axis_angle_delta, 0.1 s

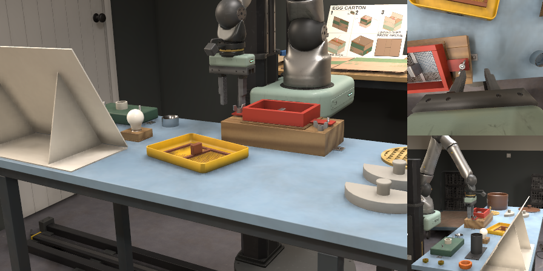R -21 -362 89, 0 0 -100, -100 0 0, 43. Base. Camera 646 -1536 385, -52 81 -28, 84 53 -4

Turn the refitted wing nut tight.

position: 1.2 -0.5 -0.1; rotation: 0.02 -0.08 1.00 6.0; gripper: 4.4
base: 0.0 0.0 0.0
